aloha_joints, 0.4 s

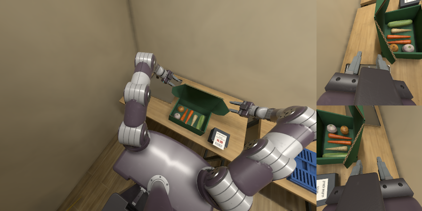R joints 23 64 -5 82 -116 -59 12, 589 -222 236, 32 71 -63, 90 -1 44, 45. L joints 21 55 13 72 -116 -59 13, 591 206 239, 31 -71 -63, -90 0 -44, 45. Torso joints 847. Base. Camera 3 34 887, 44 26 -86, 50 -87 0
[0.366, 0.965, 0.225, 1.255, -2.022, -1.037, 0.228, 0.48, 0.396, 1.124, -0.081, 1.426, -2.023, -1.037, 0.204, 0.48, 0.847, 0.000, 0.000, 0.000]

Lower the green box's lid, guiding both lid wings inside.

[0.368, 0.898, 0.272, 1.336, -1.971, -1.005, 0.132, 0.72, 0.395, 1.066, -0.049, 1.516, -1.969, -1.011, 0.099, 0.73, 0.847, 0.000, 0.000, 0.000]
